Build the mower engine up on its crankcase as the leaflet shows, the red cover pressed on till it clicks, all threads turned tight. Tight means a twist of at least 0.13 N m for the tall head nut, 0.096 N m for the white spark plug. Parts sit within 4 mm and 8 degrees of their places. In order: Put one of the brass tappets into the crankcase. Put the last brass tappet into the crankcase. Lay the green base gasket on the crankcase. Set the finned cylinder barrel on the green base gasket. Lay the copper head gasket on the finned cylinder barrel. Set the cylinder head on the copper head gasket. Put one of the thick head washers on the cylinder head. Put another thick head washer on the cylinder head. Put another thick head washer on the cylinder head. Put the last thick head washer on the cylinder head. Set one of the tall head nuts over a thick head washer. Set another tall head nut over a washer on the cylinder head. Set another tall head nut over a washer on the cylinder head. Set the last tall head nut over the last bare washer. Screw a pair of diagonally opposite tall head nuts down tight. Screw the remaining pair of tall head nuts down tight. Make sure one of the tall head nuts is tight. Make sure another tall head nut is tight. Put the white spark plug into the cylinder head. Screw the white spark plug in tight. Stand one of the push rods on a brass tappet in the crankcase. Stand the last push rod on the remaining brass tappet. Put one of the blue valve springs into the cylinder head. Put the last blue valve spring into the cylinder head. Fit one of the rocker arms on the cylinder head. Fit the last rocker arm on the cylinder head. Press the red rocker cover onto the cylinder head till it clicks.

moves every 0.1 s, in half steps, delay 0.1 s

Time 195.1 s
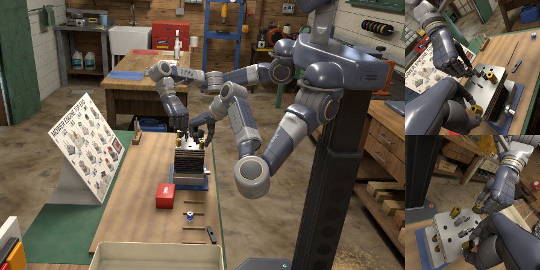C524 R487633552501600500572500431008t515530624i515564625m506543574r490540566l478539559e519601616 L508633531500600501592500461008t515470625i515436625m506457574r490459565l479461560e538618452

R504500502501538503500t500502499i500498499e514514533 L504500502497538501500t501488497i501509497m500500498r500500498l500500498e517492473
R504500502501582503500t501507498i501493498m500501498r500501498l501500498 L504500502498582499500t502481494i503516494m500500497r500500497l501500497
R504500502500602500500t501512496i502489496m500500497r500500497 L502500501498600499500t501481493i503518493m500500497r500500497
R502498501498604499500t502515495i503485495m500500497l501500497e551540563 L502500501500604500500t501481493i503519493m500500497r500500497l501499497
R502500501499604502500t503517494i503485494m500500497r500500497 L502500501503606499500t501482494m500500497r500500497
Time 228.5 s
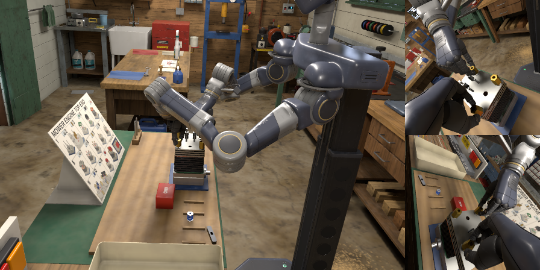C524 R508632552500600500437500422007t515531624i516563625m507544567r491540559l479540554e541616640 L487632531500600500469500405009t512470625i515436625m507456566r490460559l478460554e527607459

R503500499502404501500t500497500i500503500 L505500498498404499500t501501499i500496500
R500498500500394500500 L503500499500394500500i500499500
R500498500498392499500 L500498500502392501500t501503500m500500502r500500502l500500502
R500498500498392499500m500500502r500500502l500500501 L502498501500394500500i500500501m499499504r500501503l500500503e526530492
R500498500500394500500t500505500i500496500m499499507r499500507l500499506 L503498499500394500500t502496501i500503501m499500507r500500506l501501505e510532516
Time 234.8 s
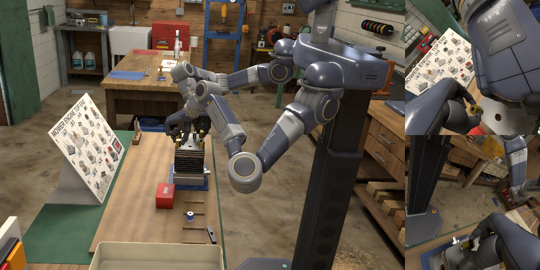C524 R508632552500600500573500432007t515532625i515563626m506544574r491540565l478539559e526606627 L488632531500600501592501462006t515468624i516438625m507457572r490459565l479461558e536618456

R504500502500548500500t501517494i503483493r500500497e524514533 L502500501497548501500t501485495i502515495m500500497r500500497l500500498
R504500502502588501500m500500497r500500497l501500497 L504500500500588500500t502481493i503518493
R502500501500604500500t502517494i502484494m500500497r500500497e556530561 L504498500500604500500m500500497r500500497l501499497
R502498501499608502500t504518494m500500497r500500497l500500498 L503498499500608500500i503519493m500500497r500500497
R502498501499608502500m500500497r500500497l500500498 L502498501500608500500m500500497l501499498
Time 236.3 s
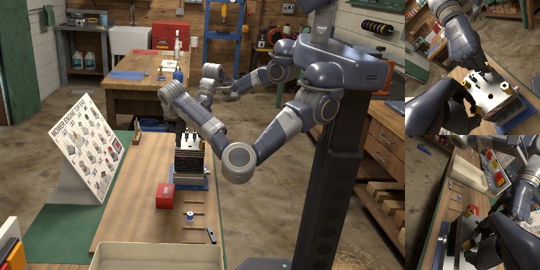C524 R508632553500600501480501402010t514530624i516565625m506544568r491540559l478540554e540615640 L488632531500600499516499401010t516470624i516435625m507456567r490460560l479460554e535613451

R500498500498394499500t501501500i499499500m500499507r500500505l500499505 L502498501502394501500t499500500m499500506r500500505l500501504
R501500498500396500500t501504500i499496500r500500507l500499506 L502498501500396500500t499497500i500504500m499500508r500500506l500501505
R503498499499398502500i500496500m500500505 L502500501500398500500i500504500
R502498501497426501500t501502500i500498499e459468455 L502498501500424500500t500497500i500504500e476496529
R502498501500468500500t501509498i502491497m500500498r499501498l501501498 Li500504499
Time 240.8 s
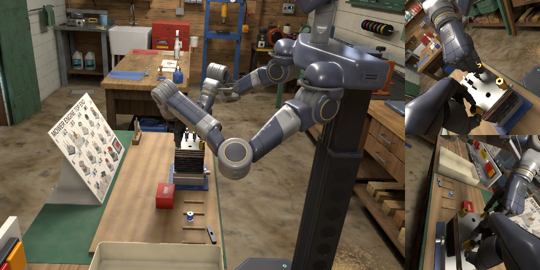C524 R508633553500600501462501408008t514531624i516564625m507544567r490540560l478540554e541616641 L488632531500600499498499400009t516470624i516436625m507456569r490460560l479460554e534612453

R501498498498392499500 L502498501500394500500
R500500500497394501500t501501501i499500501m499500506r500500506l501499505 L502498501502394501500t499499500i499501500m500501506r500500506l500501505
R502500501497396501500t501503501i500498501 L502500501502396501500t499497500i499503500
R503498499500398500500t501504500i500496500e442458440 L502500501500398500500i500503500l500500504e479500526
R503498499500428500500m500500501 L502498501500428500500t500501500i501500500
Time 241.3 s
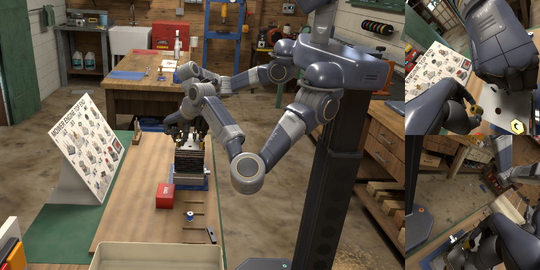C524 R508632553500600500559500419008t515531624i515564626m506544573r490540566l479539559e528608629 L488632531500600501583500445008t515469624i515436625m507457574r490460565l478461559e536616453

R503498499500474500500t501510497i501490497m500500499r500500498l500501498 Lt501493498i501507498m500499499r500500499l501499499
R502500501502528501500t501517494i503483494m500500497r500500497l500500497 L504500500497528501500t502485495i502514495m500500497r500500497l501500497
R502500501501576503500t501520493i503481493l501500497 L504500500497576501500t502481494i502518494m500500497l501500497
R504500502499600502500m500500497r500500497l501500497e555532558 L503498499498598499500m500500497r500500497l501500497
R502498501500604500500m500500497r500500497 L503498499500604500500i503517494m500500497r500500497
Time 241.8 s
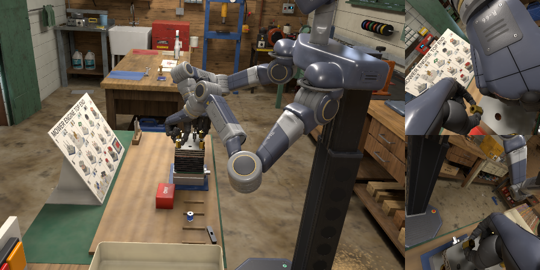C524 R508633552500600500545501411004t515533624i516561625m506544571r491540563l479539557e533611635 L488632531500600499574500433005t515467623i515438625m507457571r491460563l479461557e537615450

R502500501500604500500m500500497l500500498 L503498499503606499500i503518494m500500497r500500497l500500498
R502500501500606500500t504518494m500500497r499500497l500500498 L502498501501608498500m500500497r500500497l500500498
R502500501500606500500 L502498501500608500500m500500497r500500497l500500498
R502500501500604500500m500500497r500501497l500501498 L502498501502606501500
R503498499497582501500t501509497i501491497m500500499r500500499l500500499e492502490 L502498501503582499500t501492497i501509497r500499500e459462543
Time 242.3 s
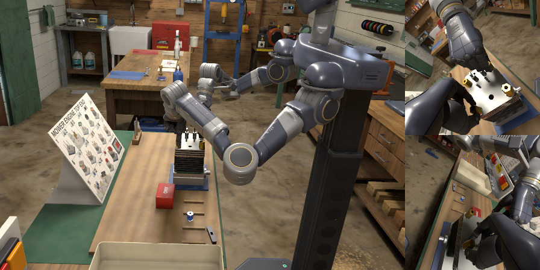C524 R508633553500600500449500414004t514534624i515561625m506544567r490540559l479539553e542617640 L488632531500600499483499401005t514467624i515438625m507456567r491460558l479461553e529608457

R501498498499542502500t499500500i500499500m500500501r500500501l500500501 L502498501500540500500t500499500i500499500m500500502r500500501l500500501
R503498499500488500500t500499500i500502500m500500502 L503498499499488502500t500501500i500498500m500500502
R502500501503436499500t501498500i500503500 L503498499500436500500t500502500i500497500
R502500501500404500500t500497500i500503500r500500501 L503500499500404500500
R503498499498394499500 L503500499500394500500e548530454
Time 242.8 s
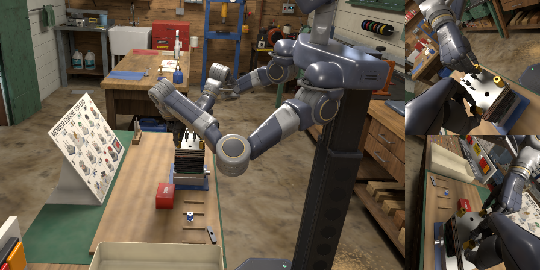C524 R508633553500600501453501412009t514531624i515564625m506544568r490540560l478540554e542615642 L488632531500600500488500401009t514470624i515436625m507456568r491460559l479461554e532610454

R501498498498392499500 L503498499500392500500t500502500i500499500m500500502r500500502l500500502
R501498498497394501500 L504498502502394501500i500499500m500501503r499500503l500500503e528536497
R500498500499394502500t501504500i500496500m500499507r500500506l500500506 L502500501502394501500t501498500i500499500m499500506r499499506l500500505
R502498501500392500500 L502498501500392500500t501495499i500504499m499500504
R503500499500410500500t501504500i500496500 L502498501500410500500t501489498i501510498m500499499r500499500l501500500
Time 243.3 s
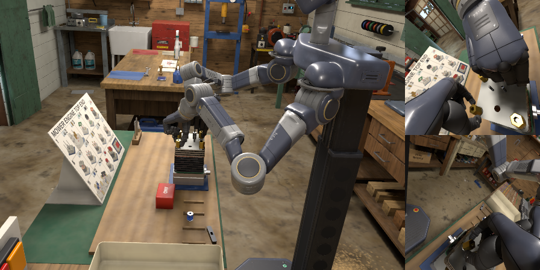C524 R508632553500600500560500420008t515531624i515564626m506543573r490540565l478539559e529607631 L488632531500600500584500446008t515469624i516435625m506457573r490460565l478461559e537617453

R503500499500454500500t501506498i501494498m500501500r500501500l501500500 L502498501499452502500t500498501i500502501m500499501r500500501l500500501
R502498501500506500500t501514496i502487496m500500497r500500497l501500497e500496504 L504500502498504499500t501501500i500498500
R502500501500558500500t501520493i503482493e529514542 L504502500498558499500t502493498i501505498m499500500r500500499l500500499
R504500502500592500500m500500497r500500497l500500497 L503500499498592499500t502485495i502514495m500500497r500500497
R504498502500606500500t502520493i503481493m500500497r500500497l500500498 L503498499500606500500t501484495i502516495l501499497
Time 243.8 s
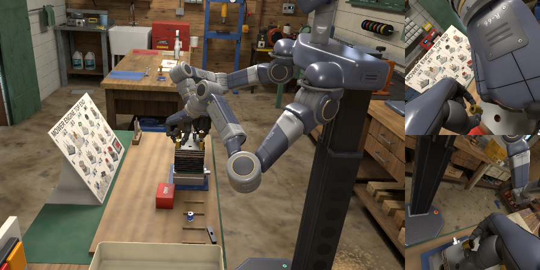C524 R508633552500600500552500415005t514532624i516562625m507543572r490540563l479539557e532609634 L488633531500600500579500439005t516467623i516437624m506456573r490460564l478461558e538616451

R502498501500608500500m500500497r500500497l501500498 L502498501502608501500t500485495i502516495m500500497r500500497
R502500501499606502500t504519493m500500497r500500497l501501498e544516538 L502498501502606501500t500485495i502516495m500500497r500500497l501499498
R504500500499604502500 L502498501500606500500m500500497l500500498
R504498500500602500500i503482494m500500497r500501497l500500498e517534488 L502498501501604498500t501484494i503516494m500500497r500500497l500500498
R503498497500594500500t503513496i502487496m500500498r500500499l500500499 L502498501503594499500t500488496i502511496r500500498
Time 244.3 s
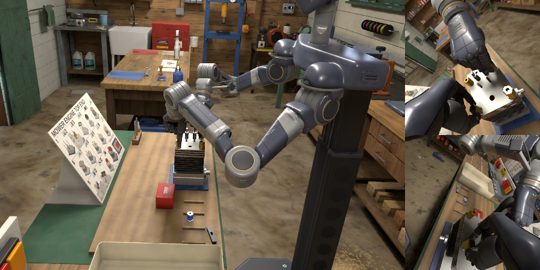C524 R508633553500600500456500410004t513533623i515562625m507544567r491540559l479540554e542616641 L488633531500600499490499400004t516466624i516439624m506456568r490460560l479460555e530609456

R503498497499558502500t501504499i500496499m500500501l500500501 L502498501502556501500t500496499i500503499m500500501r500500501l500500501
R503498497499520502500t501500500i500501500r500500502 L504498502500520500500t500501500i500499500m500500502
R503498499502504501500t501499500i500503500r500500501 Lt500502500i500497500
Rt501498500i500503500
L503498499499500502500
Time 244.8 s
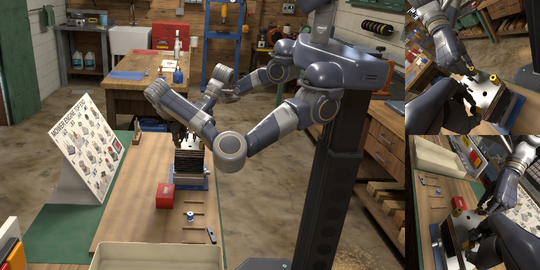C524 R508633553500600500427500431009t512530624i515564625m507544568r491540559l479540554e541618639 L488632531500600500456500410009t516470624i516436624m506456569r490460561l478460555e526606461

R503500499 Lt499499499i499500500
hold
Rt501499500m500500501r500500501
Ri500501500m500500502r500500503l500499502
R502500501500474500500t502498500r499500504l500499504 L502500501500472500500
R502500501500430500500i500501500m500500502l500499504 L502500501500430500500
